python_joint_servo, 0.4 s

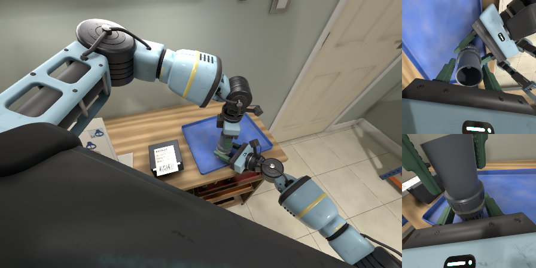R joints 55 19 -66 80 -68 22 -74, 496 87 48, 27 93 -25, 96 -27 0, 60. L joints 115 18 -114 89 -82 69 -3, 494 76 121, 0 2 -100, -95 -32 0, 60. Torso joints 472. Base. Head 23 52. Camera 139 29 586, 57 24 -78, 39 -92 0
right.servo_j([0.958, 0.337, -1.158, 1.393, -1.190, 0.379, -1.293])
right.gripper.move(0.060)
left.servo_j([2.005, 0.311, -1.998, 1.562, -1.440, 1.204, -0.047])
left.gripper.move(0.060)
torso.move(0.472)
base.move(0.000, 0.000, 0.000)
head.move(0.400, 0.900)

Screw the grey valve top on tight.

right.servo_j([0.959, 0.339, -1.159, 1.397, -1.190, 0.378, -1.290])
right.gripper.move(0.050)
left.servo_j([2.033, 0.300, -2.033, 1.566, -1.415, 1.175, 0.851])
head.move(0.399, 0.898)
